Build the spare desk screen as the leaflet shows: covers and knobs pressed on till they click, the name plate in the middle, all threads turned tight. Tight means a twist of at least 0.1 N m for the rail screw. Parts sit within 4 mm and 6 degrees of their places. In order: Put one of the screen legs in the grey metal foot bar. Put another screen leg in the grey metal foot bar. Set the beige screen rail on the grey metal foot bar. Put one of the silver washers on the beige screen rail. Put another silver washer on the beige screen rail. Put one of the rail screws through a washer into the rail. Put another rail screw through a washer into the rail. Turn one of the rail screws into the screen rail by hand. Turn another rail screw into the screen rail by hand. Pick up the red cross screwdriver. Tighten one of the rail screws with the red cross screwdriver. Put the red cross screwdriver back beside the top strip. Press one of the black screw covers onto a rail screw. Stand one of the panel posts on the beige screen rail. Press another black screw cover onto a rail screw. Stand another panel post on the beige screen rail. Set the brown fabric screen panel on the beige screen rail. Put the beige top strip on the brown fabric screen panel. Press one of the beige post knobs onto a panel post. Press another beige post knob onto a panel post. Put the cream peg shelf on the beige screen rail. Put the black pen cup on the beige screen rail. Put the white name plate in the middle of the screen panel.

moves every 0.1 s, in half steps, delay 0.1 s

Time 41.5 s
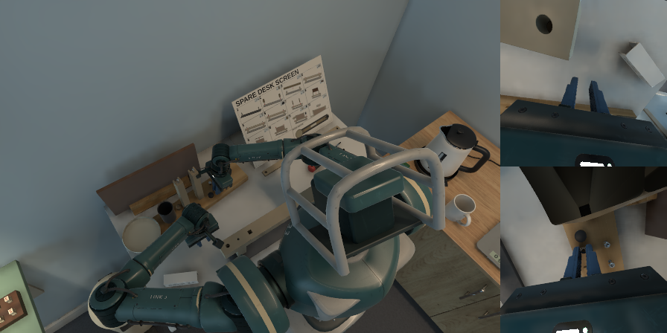C559 R471796401486599490443500582011e552730403 L462788348499600499419499442023e423714287

hold
hold
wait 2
R500488500 L511500507
R504474501 L526500514e502502527
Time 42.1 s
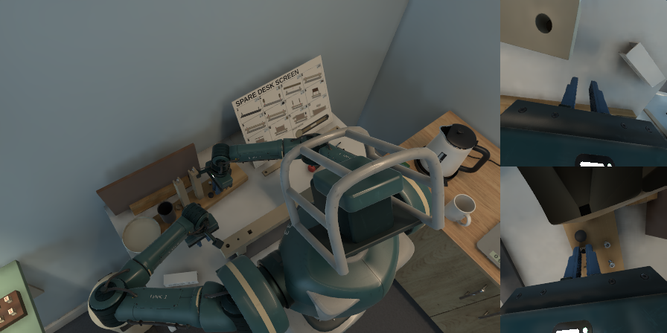C559 R471796401486599490443500582010e553729403 L463788348499600499419499442023e424714288

R530462505500502500500 L548500525e507508551
R561458510500504500500 L566500535
R587466516498506500500 L580500545
R602474519498508500500 L585498550
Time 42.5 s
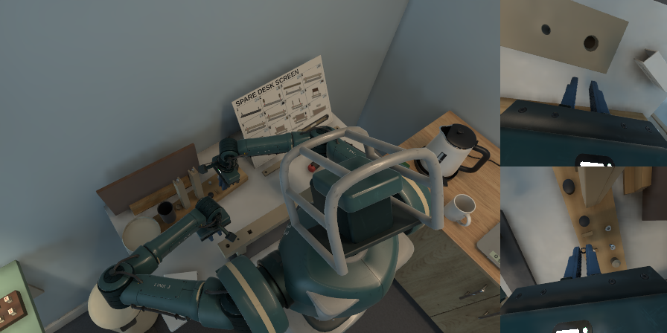C559 R482788403485599491445500584010e565728411 L476788355499600499419499442023e427718302

R609478518498508500500 L584498556
R609478516500508500500 L576500562
R607480516500508498500 L555500576
R607480518498508498500 L529500589
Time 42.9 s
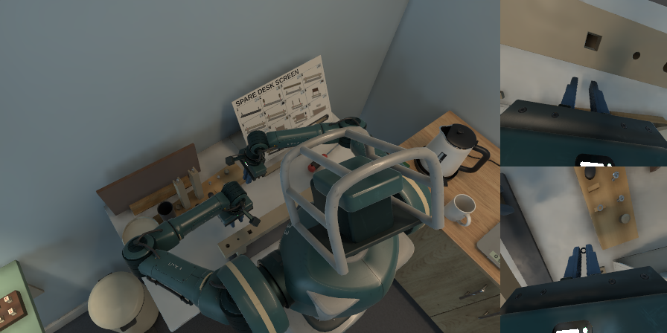C559 R502783406484598492450499586010e583727417 L491788367499600499419499442023e434722316

R609478518498506498500 L501498595e534490557
R609478518498506500500 L476498595
R609480518498508500500 L457498591
R607480518500508498500e606462485 L448500585
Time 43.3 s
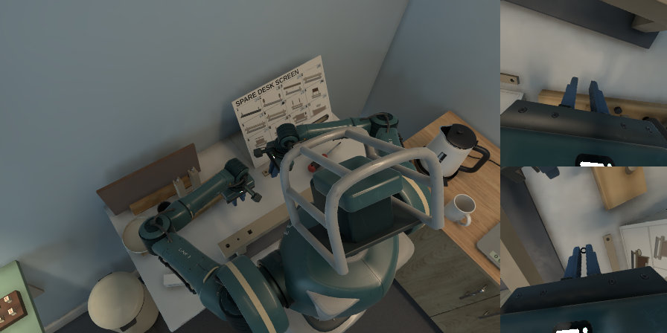C559 R529778410484598492455500589010e612722418 L488788389499600499419499442023e444720331

R607478518500508498500 L447500578
R607478518498508498500 L453498571
R607480518498508500500 L465498554
R607480518500506500500 L478500534
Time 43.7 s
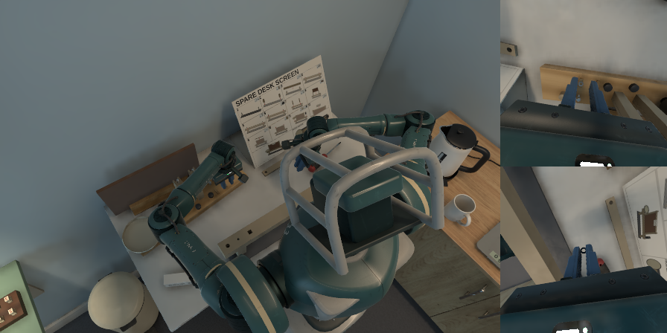C559 R552773414484598493461500592010e635712411 L479788404500600498419499442023e449719338

R605480516500506500500 L489500514
R605478518500508498500 L497500503502500500500
R599480516500508498500 L500500500
R589482516500506500500
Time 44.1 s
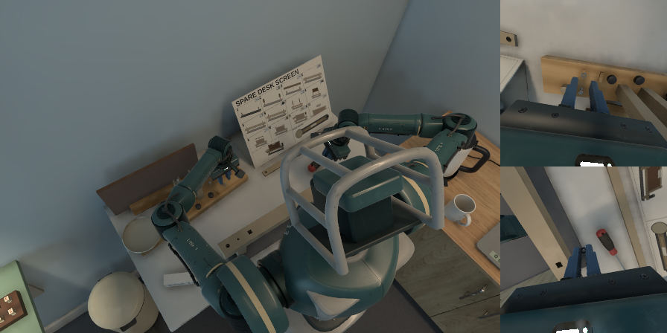C559 R574769417484599495466500594010e653700397 L478788406500600499419499442023e450719338

R569486512500504500500
R545490508498504500500
R523496505
hold
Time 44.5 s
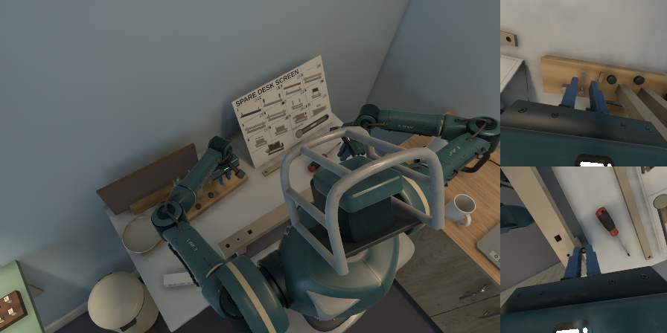C559 R585766419483598494468500595010e658693390 L477788406499600499419499442023e450719338

hold
hold
L500508500
L500518500
L500534500
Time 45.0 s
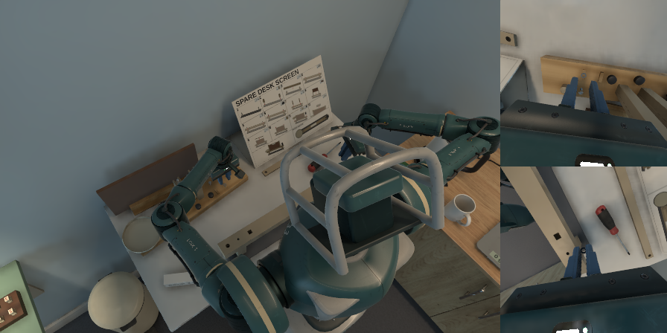C559 R585767419484598494468500595010e659693389 L477789406499600499419499442023e450719338

L500542500
L500536500
L500524500
L500512500
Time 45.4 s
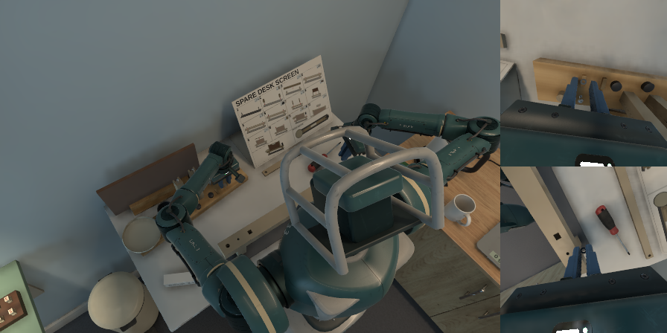C559 R585767419484598494468500595010e659693389 L477796406500600499419499442023e452723338

hold
hold
L500500500500500500477
hold
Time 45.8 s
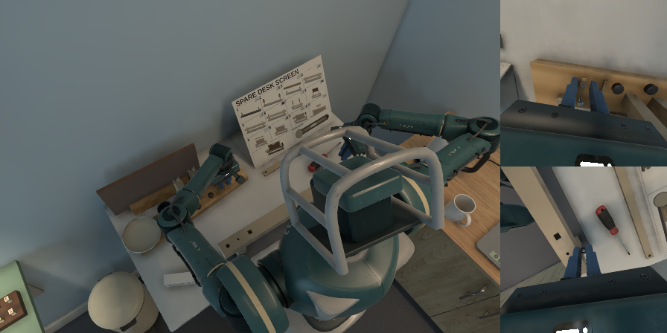C559 R585767419484598494468500595010e659693389 L477797406499600499419499442019e452723338

hold
hold
hold
hold
L500484500
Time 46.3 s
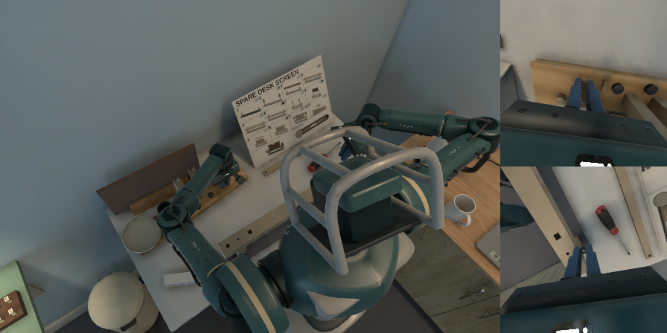C559 R585767419484598494468500595010e659693389 L477797406499600499419499442011e452723338

L500466498500502500500
L502444484500510500500
L504430466500520500500
L510436437498530500500
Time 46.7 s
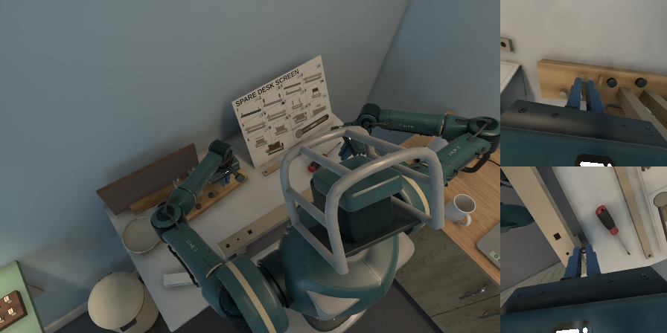C559 R585767419484598494468500595010e659693389 L478786403499600500414499448011e447718336

L514452411498534500500
L516462395498534500500
L516466391498534500500
L518466393498534500500
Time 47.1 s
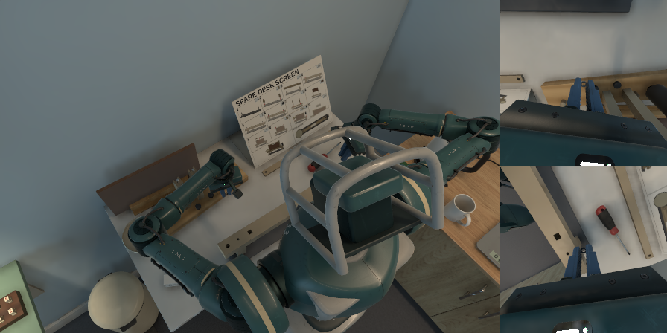C559 R585767419483598494468500595010e659693389 L481777382499600500404499471011e435714324

L518468395498534500500
L515470399498532500500
L513472405498530500500
L512480427498524500500
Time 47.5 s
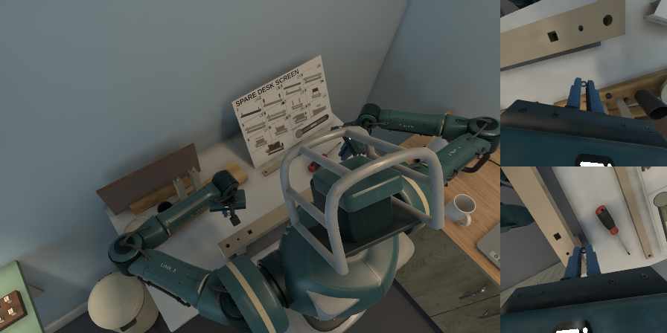C559 R585767419484598494468500595010e659693389 L484770361499600500400499495011e428710311

L508488455498516500500
R500500500 L503494478
hold
hold
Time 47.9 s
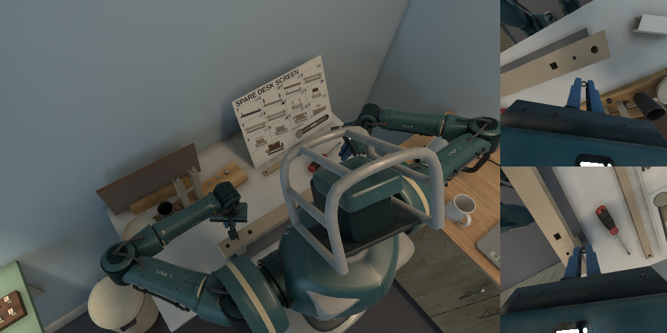C559 R585767419484598494468500595010e659693389 L485768354499600500400499502011e427710308

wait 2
B499500500
B491499500
B479499500
R503498497502500500500 B471499500
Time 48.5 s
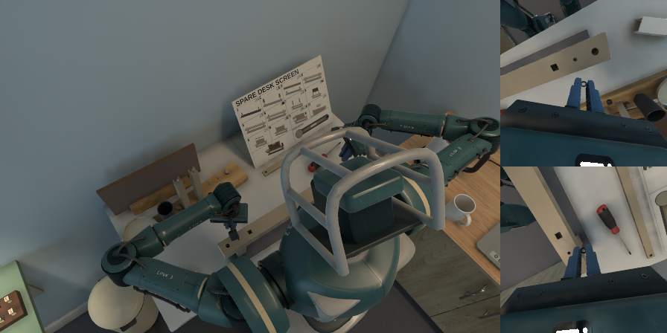C559 R587767417484598494468501595010e661693386 L487768352500600499400500502011e429710305

B474500500
hold
hold
hold
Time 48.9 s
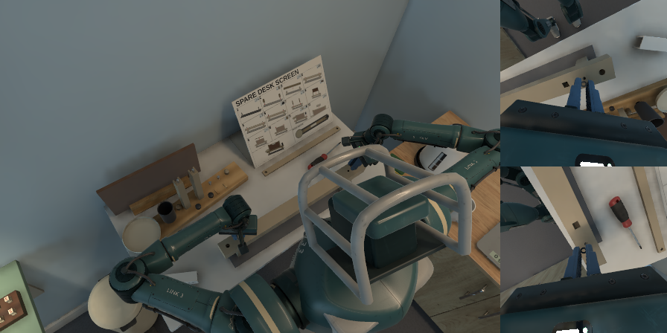C559 R592766410483598495468499595010e665693380 L492768345499600500400499502011e433710299

hold
L503498497
hold
hold
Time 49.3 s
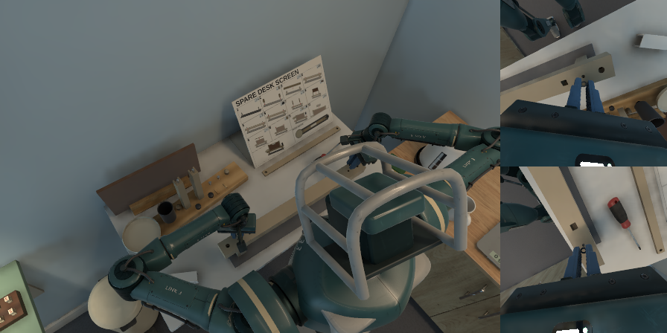C559 R591766411484599495468500595010e665693381 L492768346499600500400499502011e433710300

R500514500 L500512500
R502526498500500502500 L502524498
R502532498 L502530498
R502532498500500502500 L500528500
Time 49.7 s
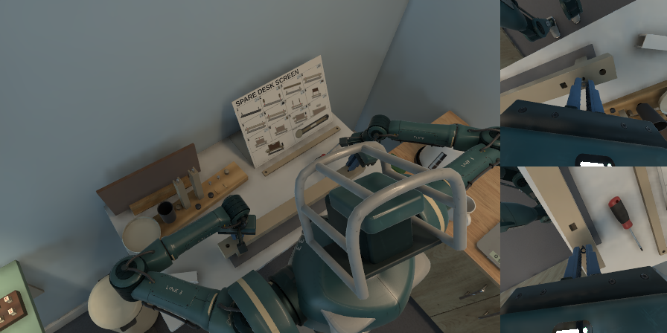C559 R592770411483598495468500595010e665693381 L492772346499600499400499502011e433711300

R502524498 L500520500
R502514498 L500514500
R500506500
hold
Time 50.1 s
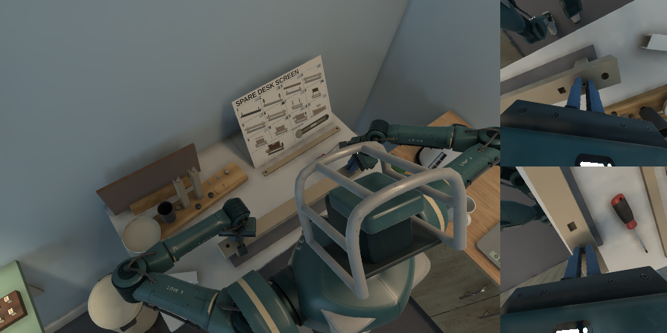C559 R592775410482598495468500595010e664694382 L492776346499600500400499502011e434713300

hold
R500500500
R500500500500500502514 L500502500500500500512
hold
hold
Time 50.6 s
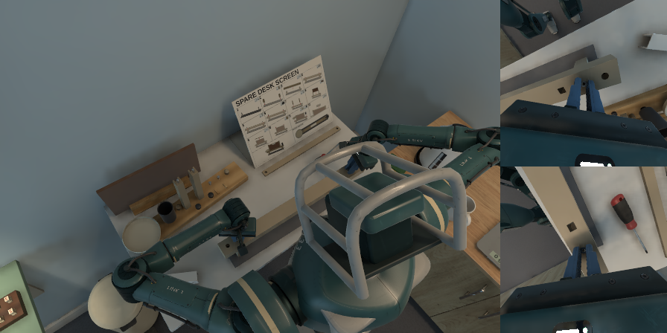C559 R592775410481598494468499595020e664694382 L492776346499600500400499502021e434713300

hold
R500498500 L500498500
R502486500 L500486500
R500476502 L497472503500504500500
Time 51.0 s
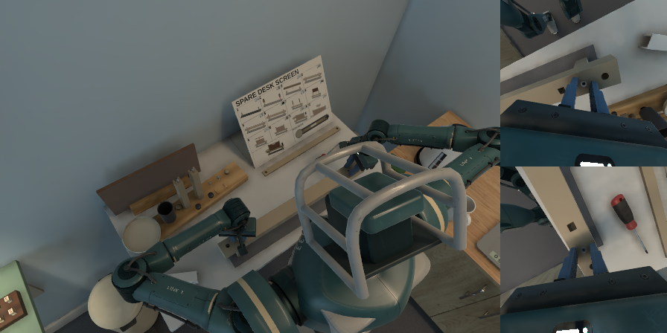C559 R592774410482598494468500595024e664694382 L492775346499600499400499502023e434713300

R475476503500500502500 L493470511499526504500
R442484501499500504497 L491478523496550509500
R416500501498502508500 L487492530493566513500
R402512500496502509500 L486502534495572513500
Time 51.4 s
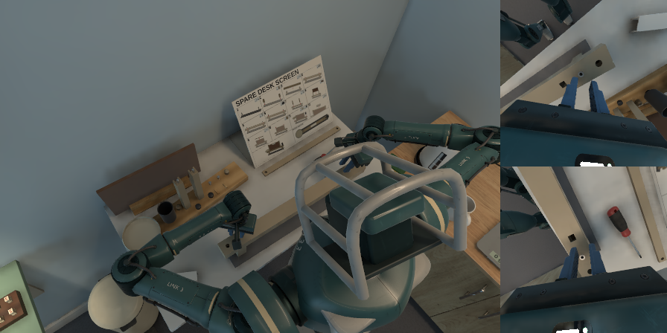C559 R581770411479597494469499595021e660698387 L490770350493600498406494533023e435709305

R394514499496502509500 L487512530495576513500
R392514496498502510500 L488518528495576513500e513484532
R394516497497502512500 L488522528495576513500
R396516499497502512500 L488522528495578513500
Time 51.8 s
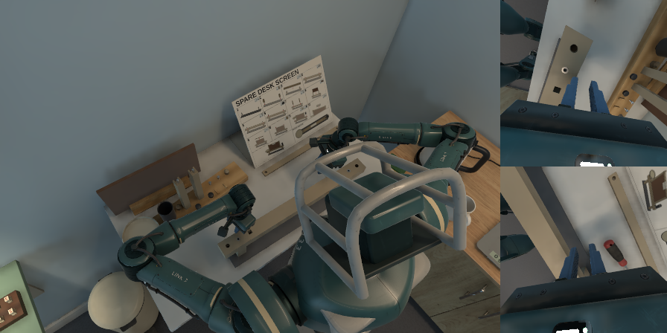C559 R558774411472595491470500595021e646711399 L487773356483599500439489579023e437706312

R394514499498502510500e421542540 L490526526495578513500
R392514498498500510500e420536535 L488526526495576515500
R394514499498500510500 L490526526495576513500
R396516497498502510500 L492526527495576513500
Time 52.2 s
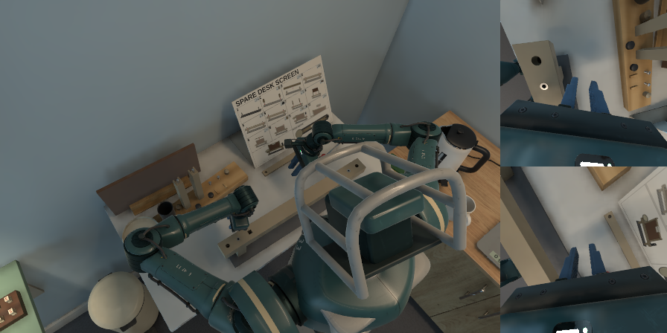C559 R535777410465593490471500596021e628720406 L485779362475597508493490599023e440705316

R396514499497502512500 L491524529495576513500
R396514499497502512500 L489522530495576513500
R394514499497502512500 L489522528495574513500
R396516499498502510500 L492520525495566511500
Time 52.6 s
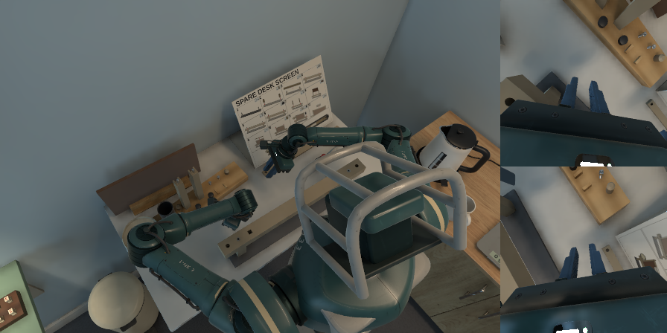C559 R512781410458590488472500596021e610727409 L483784368473594519549496587023e441703318

R396514499498502510500 L496514520496550509500
R396514499498502510500 L497510514499532506500
R396514499497502512500 L499504506500516502500
R398514499497502512500
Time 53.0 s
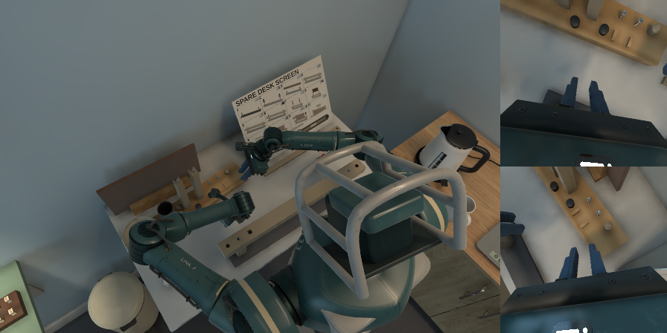C559 R489784410451586486473500596021e590732406 L482786372475594524570501571023e441702318

R403514501498502510500 L500500500
R414512501498502508500
R436508502501502506500
R455506500501502506500
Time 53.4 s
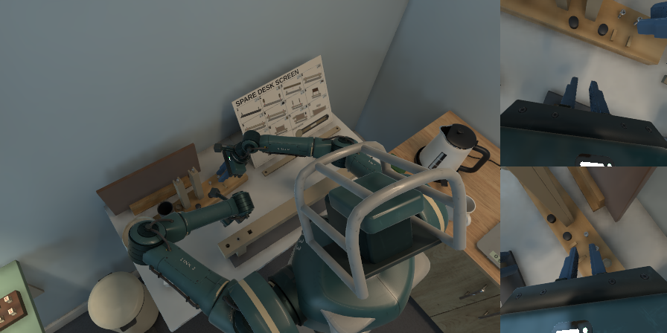C559 R471786410446583485474500597021e573733401 L482786372475594524570501571023e441702318

R477504501
hold
hold
hold
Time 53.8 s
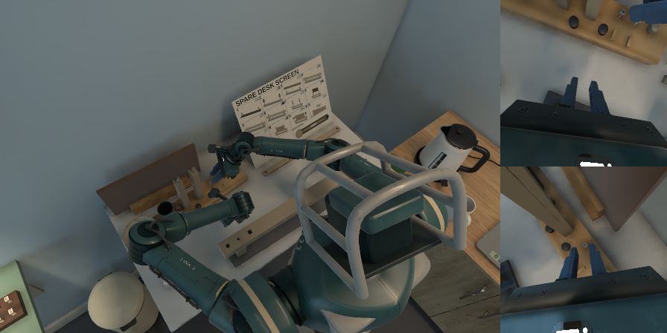C559 R468787410445582486474500597021e571733400 L482786372475594524570501571023e441702318

R496506499
R490516500
R482528496
R479534495
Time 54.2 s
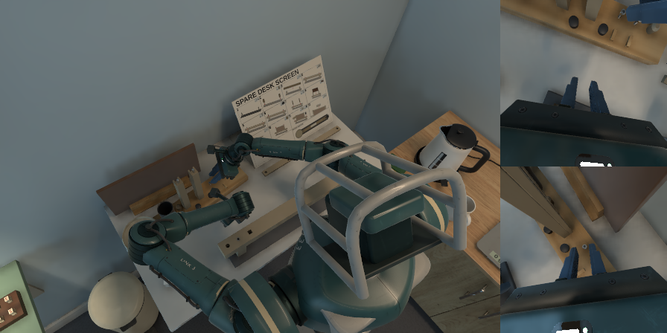C559 R466790410445582486475500597021e568734398 L482786372475594524570501571023e441702318

R480528496
R488518499
R494510501
hold
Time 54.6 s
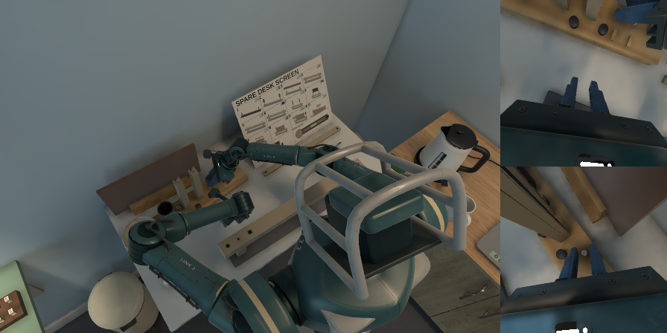C559 R463794409445582486474500597021e564735395 L482786372475594524570501571023e441702318

R500500500
R502498500500500500479
R502500500
R500500500
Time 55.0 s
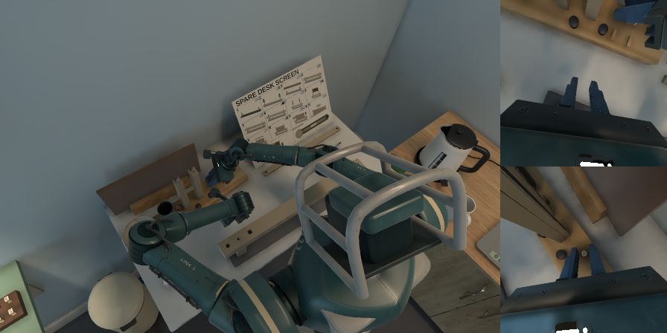C559 R463795409445582486474500597011e564735395 L482786372475594524570501571023e441702318

hold
hold
hold
R500488500
R500474500
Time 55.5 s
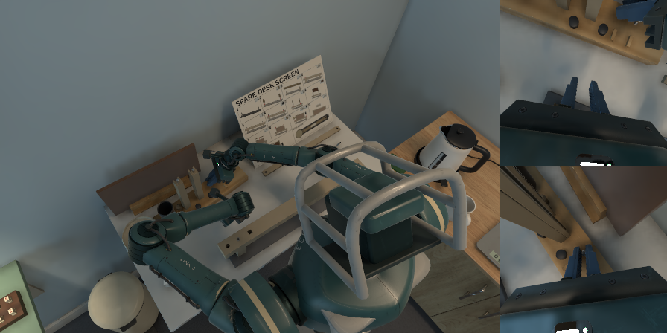C559 R463794409445582486474500597010e564734395 L482786372475594524570501571023e441702318

R502462502
R508458500
R537462500500496500500
R569466501500490500500
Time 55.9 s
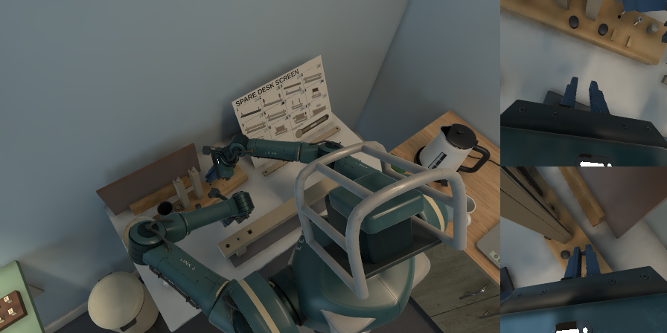C559 R464786409445582486474499597010e569732399 L482786372475594524570500571023e441702318

R592468502498486500500e593492542
R602466501498486500500 L500500502e503494505
R605466499498486500500 L496500516
R607466500498486500500 L492500533
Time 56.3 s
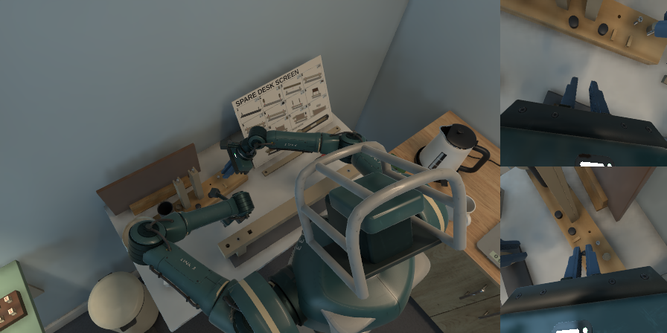C559 R484779409446582481466499594010e590730407 L482786372475594524570501571023e442701319

R609466500498484500500 L486498562
R607466500498484500500 L480498588
R607466500500484500500 L477498603
R607468500500486500500 L476500607
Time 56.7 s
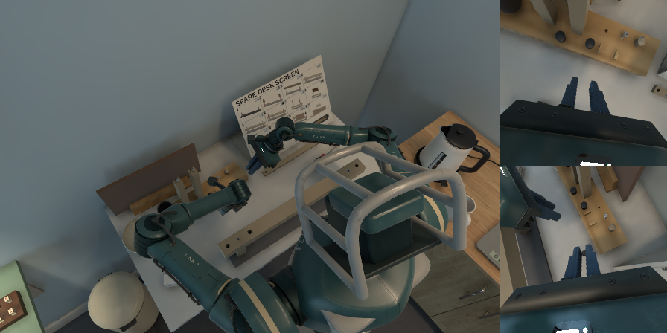C559 R507771409449582475456499590010e612726409 L478786387475594524570501571023e447702326

R608468502498486500500 L476500605
R608470502498484500500 L477498599
R609474500498484500500 L481498574
R611480500500484498500 L489500547
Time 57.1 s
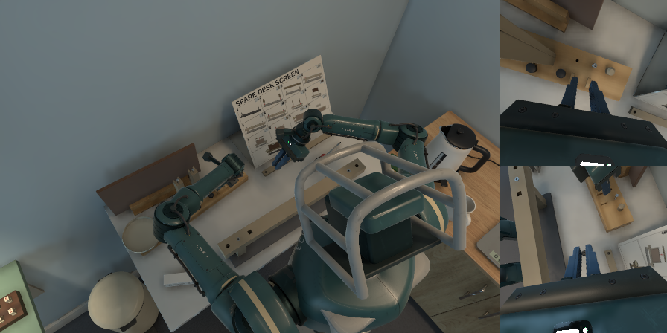C559 R527765409451582471448499586010e627721406 L474786407475594523570501571023e455704333

R611484500500486500500 L495500523
R611488500498486500500
R613492501498484500500
R610496502500484500500
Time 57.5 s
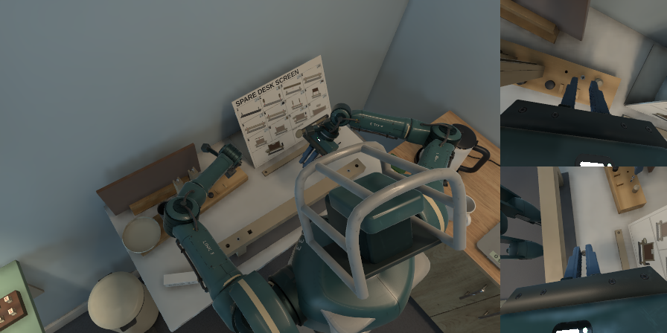C559 R551761409454582466440500580010e646712399 L472786413475594524570501571023e459706336

R612500503500486500500
R611500500500486500500
R606504501500486500500
R596508501498486498500
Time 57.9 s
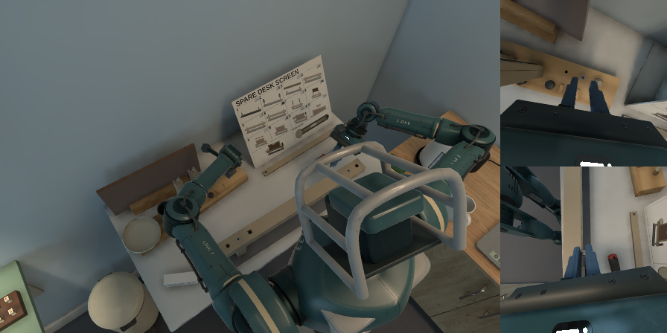C559 R579761409459582461430499572010e661698386 L472786413475594524570501571023e459706336

R563514502498490498500
R533520501500494500500
R512514501
hold
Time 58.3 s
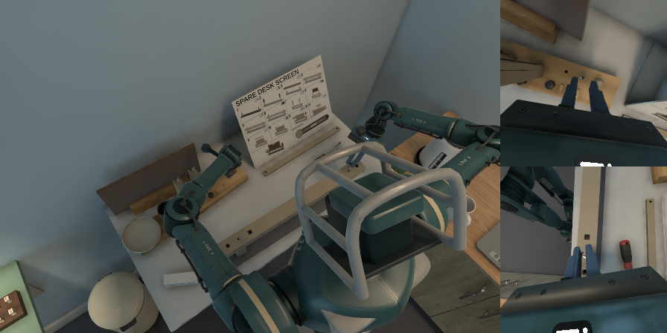C559 R591764409461582458426500567010e663694383 L472786413475594524570501571023e459706336

R500500500
hold
hold
L498508502
L495516503
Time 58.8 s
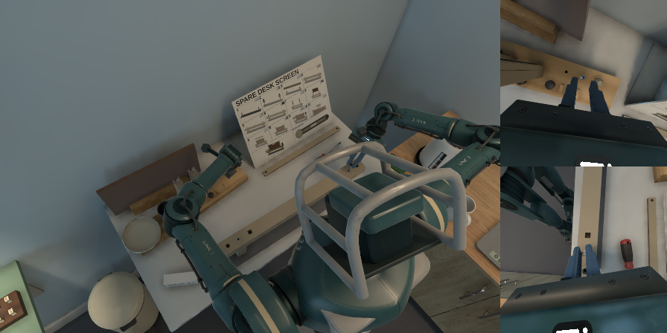C559 R591764409461582458426500567010e663694383 L472787413475594524570501571023e459706336

L492530506
L490538510
L490534508
L493524505
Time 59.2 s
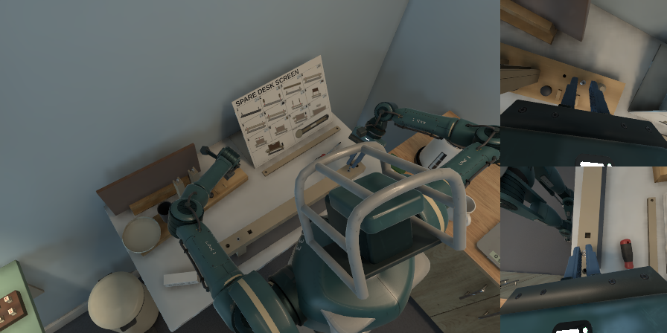C559 R591764409461582458426500567010e663694383 L470793414475594524570501571023e461710337

L497512503
hold
hold
L500498500500500500477
hold
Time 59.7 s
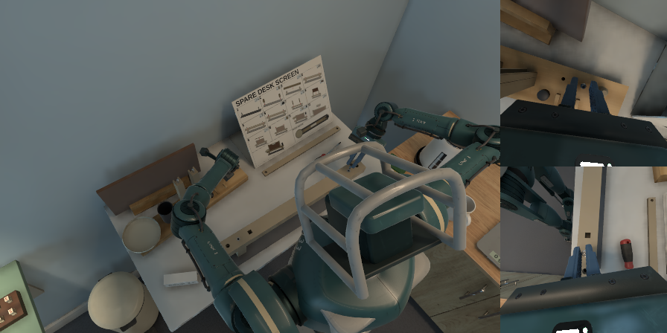C559 R591764409461582458426500567010e663694383 L470795415475594524570501571023e462712337

hold
hold
hold
hold
